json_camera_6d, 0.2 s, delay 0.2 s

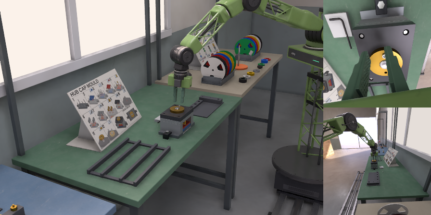R 85 -25 1837, -5 94 34, 94 16 -31, 26. Base. Camera 788, -2 -93 -37
{"arm": {"position": [0.085, -0.025, 1.837], "rotation": [0.347, -0.299, 0.889, 0.937, 0.160, -0.311], "gripper": 0.026}, "base": [0.000, 0.000, 0.000]}

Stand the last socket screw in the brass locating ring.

{"arm": {"position": [0.081, -0.034, 1.863], "rotation": [-0.237, -0.311, 0.920, 0.962, 0.058, 0.267], "gripper": 0.026}, "base": [0.000, 0.000, 0.000]}
